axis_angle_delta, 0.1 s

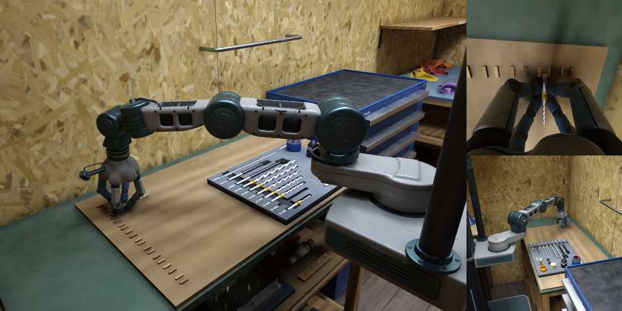R 682 415 33, 17 2 -99, 73 -68 11, 22, tips 0 -21 158, 21 0 157, 0 20 157, -21 0 157. Base. Camera -178 757 567, 67 -62 -42, -69 -73 -3

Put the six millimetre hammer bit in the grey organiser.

position: 0.1 0.1 -0.3; rotation: 0.57 -0.82 0.06 0.1; thumb: 0.0 0.0 0.0; index: -0.1 0.0 0.0; middle: 0.0 -0.1 0.0; ring: -0.1 0.0 0.1
base: 0.0 0.0 0.0
